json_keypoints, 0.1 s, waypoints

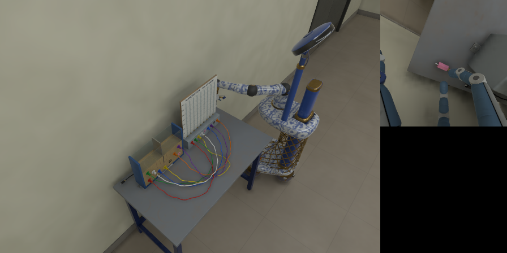R 534 378 68, 0 14 -99, 1 99 14, 85, tips 0 -113 126, 17 10 146, -16 10 147. Base. Camera -582 1884 1768, 47 -50 -72, -75 -66 -3
{"arm": {"points": [533.9, 361.1, 186.6, 533.1, 325.5, 60.5, 533.9, 429.8, 75.0], "thumb": [0.0, -113.3, 126.1], "index": [16.8, 9.9, 146.3], "middle": [-16.4, 9.8, 146.7]}, "base": [0.0, 0.0, 0.000]}

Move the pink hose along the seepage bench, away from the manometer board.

{"arm": {"points": [534.8, 367.3, 175.3, 534.1, 332.0, 49.2, 534.7, 435.6, 63.6], "thumb": [0.0, -112.4, 126.6], "index": [16.6, 9.9, 146.3], "middle": [-17.3, 10.3, 146.7]}, "base": [0.5, -0.2, 0.000]}
